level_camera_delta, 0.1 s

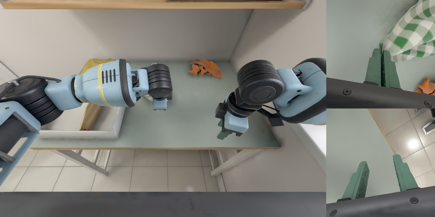R 200 379 202, 1 100 0, -32 0 -95, 40. L -12 412 360, 0 90 43, 0 -43 90, 3. Base. Head 0 52. Camera 1279, 0 79 61, 100 0 0

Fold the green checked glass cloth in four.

R501501503500497500500 L499490498501503500502
